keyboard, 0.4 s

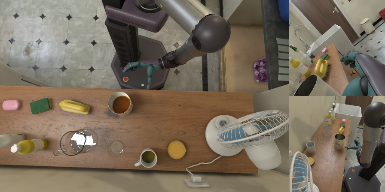R -46 841 226, -56 24 -79, -82 -1 57, 96, tips 15 -23 117, 21 117 117, 4 118 119, -13 118 115, -28 113 96. Camera 976, -1 99 17, 100 1 0

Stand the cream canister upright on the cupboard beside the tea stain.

> d1 r3 w2
